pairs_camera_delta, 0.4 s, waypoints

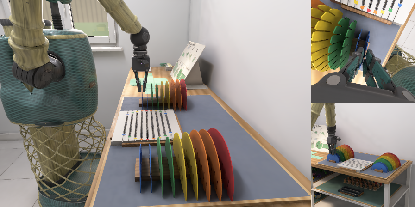R -67 -80 898, 1 93 38, -100 3 -5, 10. Camera 364, -1 -93 -38

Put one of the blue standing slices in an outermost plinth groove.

position x=+0 y=-12 z=-6 grip=-10
